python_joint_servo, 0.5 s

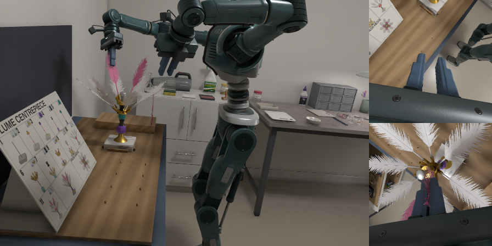R joints 92 -1 -80 45 109 -84 5, 557 87 357, -12 46 -88, 62 -66 -43, 1. L joints 34 118 -42 96 -33 78 97, 325 490 408, 24 -51 -83, -90 -44 1, 18. Torso joints 491. Base. Camera 318 1445 548, -7 -95 -30, -99 4 11
right.servo_j([1.604, -0.012, -1.403, 0.783, 1.897, -1.459, 0.092])
right.gripper.move(0.001)
left.servo_j([0.595, 2.060, -0.731, 1.667, -0.582, 1.360, 1.702])
left.gripper.move(0.018)
torso.move(0.491)
base.move(0.000, 0.000, 0.000)

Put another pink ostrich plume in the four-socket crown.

right.servo_j([1.592, 0.000, -1.403, 0.810, 1.890, -1.440, 0.099])
right.gripper.move(0.018)
left.servo_j([0.594, 2.059, -0.730, 1.667, -0.582, 1.361, 1.702])
